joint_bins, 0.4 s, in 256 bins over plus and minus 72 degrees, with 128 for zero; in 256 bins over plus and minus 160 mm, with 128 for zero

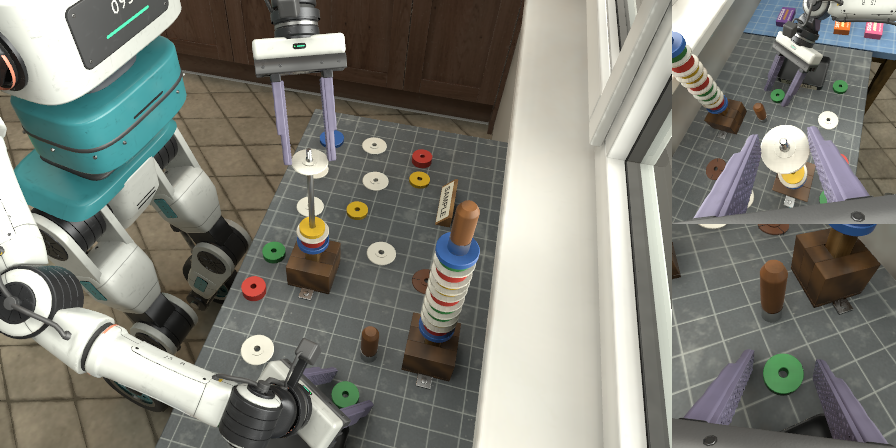R joints 52 33 -48 45 -85 68 -77, 624 -238 18, 22 60 -77, 94 -35 0, 67. L joints 76 27 -61 114 -110 79 24, 471 -42 299, 35 -54 -76, -84 -54 0, 53. Torso joints 345. Base. Camera 763 -587 870, -27 59 -76, 91 42 0

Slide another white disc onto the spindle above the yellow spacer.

128 128 128 128 128 128 128 134 110 134 121 122 127 109 97 87 128 128 128 128
